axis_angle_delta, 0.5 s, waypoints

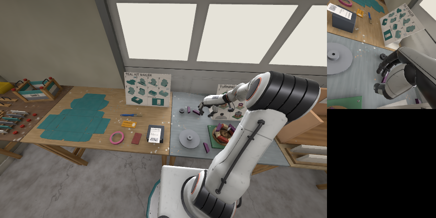R 580 -118 122, -2 -2 -100, 48 88 -3, 32, tips 21 40 176, 34 93 178, 9 93 178, -14 57 94, -30 55 84. Base. Camera 19 162 799, 65 6 -76, 9 -100 0

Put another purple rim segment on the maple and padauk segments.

position: 12.6 10.6 -5.4; rotation: 0.45 0.89 -0.05 14.6; gripper: 3.2; thumb: 0.0 0.0 0.0; index: 0.0 0.0 0.0; middle: 0.0 0.0 0.0; ring: 0.0 0.0 0.0; little: 0.0 0.0 0.0
base: 0.0 0.0 0.0
